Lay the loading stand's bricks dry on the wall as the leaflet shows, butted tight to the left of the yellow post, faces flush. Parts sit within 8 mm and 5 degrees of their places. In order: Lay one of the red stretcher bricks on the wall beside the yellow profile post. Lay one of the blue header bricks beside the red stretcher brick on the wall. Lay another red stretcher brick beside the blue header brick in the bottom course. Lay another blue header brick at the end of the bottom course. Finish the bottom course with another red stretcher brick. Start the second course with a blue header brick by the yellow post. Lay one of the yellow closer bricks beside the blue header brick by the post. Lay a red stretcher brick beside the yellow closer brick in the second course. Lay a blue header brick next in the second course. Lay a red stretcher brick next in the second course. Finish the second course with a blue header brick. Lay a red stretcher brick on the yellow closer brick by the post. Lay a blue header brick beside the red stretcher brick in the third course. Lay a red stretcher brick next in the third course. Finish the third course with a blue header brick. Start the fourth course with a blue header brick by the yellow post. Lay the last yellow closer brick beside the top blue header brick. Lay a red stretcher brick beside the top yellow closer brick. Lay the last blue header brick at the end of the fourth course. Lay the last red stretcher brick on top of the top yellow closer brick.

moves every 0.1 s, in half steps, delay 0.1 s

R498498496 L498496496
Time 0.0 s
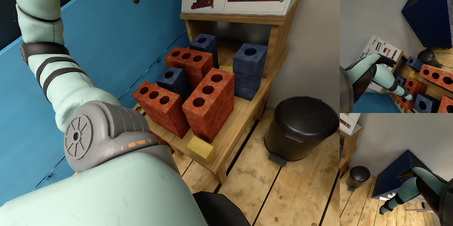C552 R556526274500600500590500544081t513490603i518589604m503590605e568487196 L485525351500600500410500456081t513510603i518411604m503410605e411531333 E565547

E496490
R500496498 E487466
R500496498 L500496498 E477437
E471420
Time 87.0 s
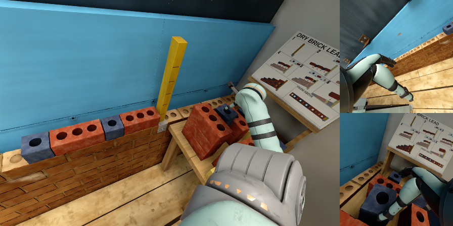C546 R601603379494592539588487545081t513480598i518599598m503600599e603597285 L394532166500600500581500441081t513510603i518411604m503410605e451529105 E445538

hold
R500498498
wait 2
B501501500
B505508500
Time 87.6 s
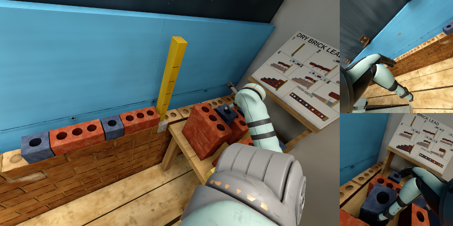C546 R601604379494592539588487545081t513480598i518599598m503600599e603597285 L394532166500600500581500441081t513510603i518411604m503410605e451529105 E445538

B511520499
B518533498
B523541498
B524543498
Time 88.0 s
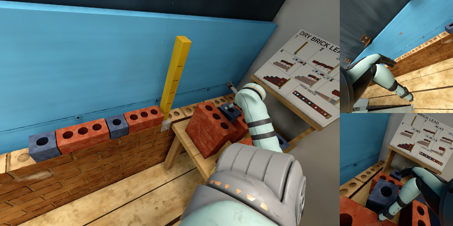C546 R600605378493592539588488545081t513480598i518599598m503600599e601597284 L394531165499600500581500441081t513510603i518411604m503410605e449529104 E445538

B522539497
B517529498
B509515499
hold
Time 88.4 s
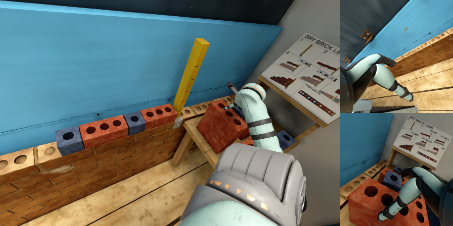C545 R601602379494592540588486545081t513480598i518599598m503600599e605597286 L395533166501600501581500441081t513510603i518411604m503410605e454529106 E445538

hold
hold
hold
hold
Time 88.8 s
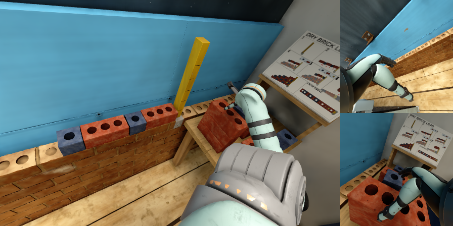C546 R600604379493592539588487545081t513480598i518599598m503600599e602597285 L394531165500600500581500441081t513510603i518411604m503410605e451529105 E445538

hold
hold
hold
hold
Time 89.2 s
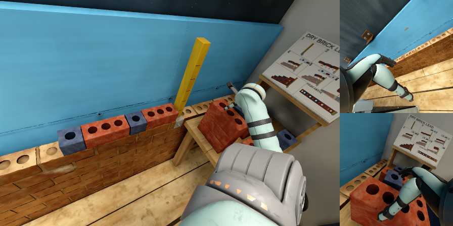C546 R601603379494592539588487545081t513480598i518599598m503600599e603597285 L394532166500600500581500441081t513510603i518411604m503410605e452529105 E445538

hold
E506500
E518500
E526500
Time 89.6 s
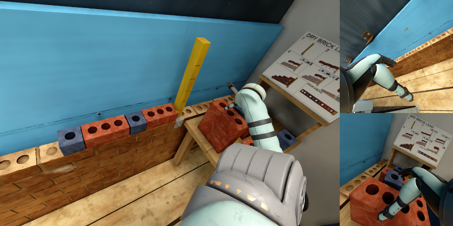C546 R601604378494592539589487544081t513480598i518599598m503600599e603597285 L394532166500600500580500441081t513510603i518411604m503410605e451529105 E445538

E523500
hold
hold
hold
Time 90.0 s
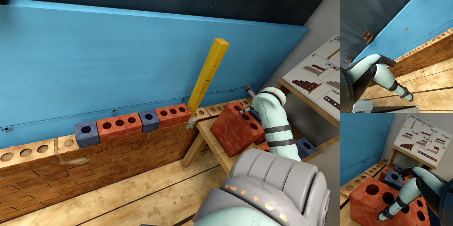C547 R615603368498592540592487536081t513480598i518599598m503600599e608597275 L388531177500600500574500433081t513510603i518411604m503410605e439529111 E451538

hold
hold
hold
R500508500
R500524500
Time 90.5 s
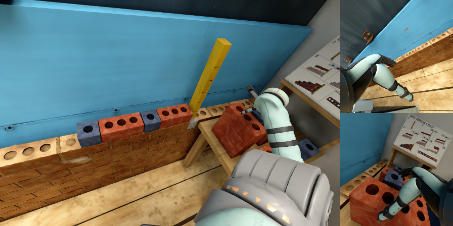C547 R616603367498592540593487535081t513480598i518599598m503600599e608597274 L388531177500600500574500433081t513510603i518411604m503410605e438529111 E451538

R500546502
R500562502
R500564500
R500556500
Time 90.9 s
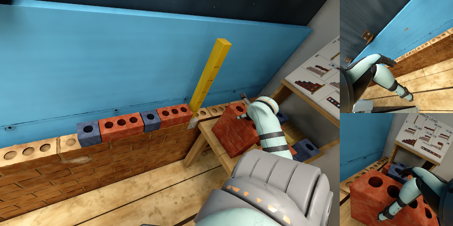C547 R616615368498592540593487535081t513480598i518599598m503600599e606600272 L388531177500600500574500433081t513510603i518411604m503410605e438529111 E451538

R500538498
R502522498e500500494
R502508498
hold
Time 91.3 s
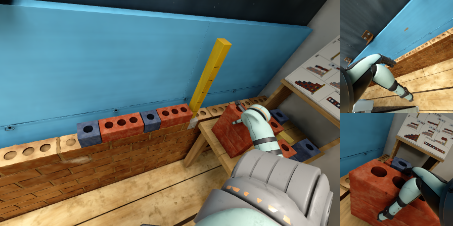C547 R616623368498592540593487535081t513480598i518600598m503600599e604602270 L388531177500600500574500433081t513510603i518411604m503410605e438529111 E451538

hold
Rt500502501i499500500m500498502
Rt500505503m500496503
Rm500495503
Rm500495503
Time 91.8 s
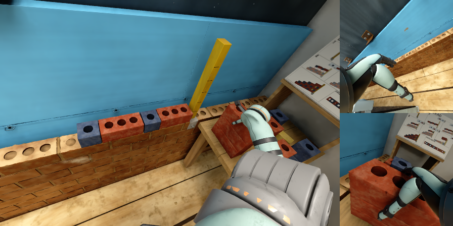C547 R616623368498592540593487535081t513482600i518601597m503597601e604602269 L388531177500600500574500433081t513510603i518411604m503410605e438529111 E451538

Rm500495503
Rt500506503m500500499
Rt500508503m500501499
Rm500501499
Rt500506502i500496502m500498501
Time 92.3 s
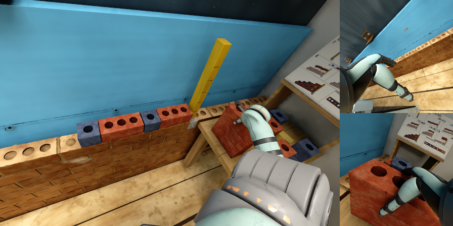C547 R616623368498592540593487535081t512488603i518601597m504595602e604602269 L388531177500600500574500433081t513510603i518411604m503410605e438529111 E451538

R502498500t500519503i499486505m500491502
Rt501534502i499477507m500485502
Rt502539500i499475506m500484501
Rm500485502
R502502500m500485502
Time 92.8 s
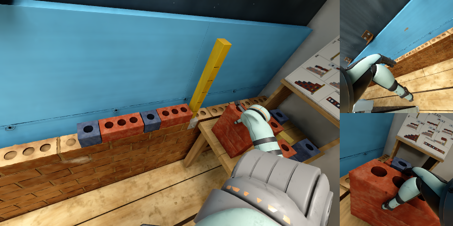C547 R616623368498592540593486535081t512498605i518595599m503592603e605602270 L388531177500600500574500433081t513510603i518411604m503410605e438529111 E451538

hold
R502504500
hold
R500504500498500502500
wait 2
R502500500
R502496500
R502490500
